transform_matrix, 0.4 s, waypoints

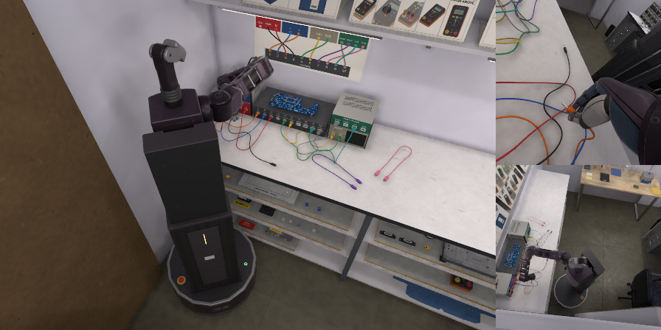R 401 -280 939, 23 -13 -96, -97 3 -24, 6, tips 14 29 104, 16 49 106, 2 47 106, -11 42 102, -23 42 92. Base. Camera -931 -40 2125, 64 -14 -76, -25 -97 -3
matrix: -0.063 -0.971 0.231 0.401 -0.992 0.034 -0.125 -0.280 0.114 -0.237 -0.965 0.939; gripper: 0.006; thumb: 0.014 0.029 0.104; index: 0.016 0.049 0.106; middle: 0.002 0.047 0.106; ring: -0.011 0.042 0.102; little: -0.023 0.042 0.092
base: 0.000 0.000 0.000

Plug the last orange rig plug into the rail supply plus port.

matrix: 0.540 -0.752 0.377 0.464 -0.835 -0.536 0.127 -0.292 0.106 -0.383 -0.918 0.949; gripper: 0.000; thumb: 0.015 0.055 0.093; index: 0.016 0.032 0.099; middle: 0.003 0.039 0.102; ring: -0.010 0.040 0.102; little: -0.023 0.043 0.092
base: 0.000 0.000 0.001
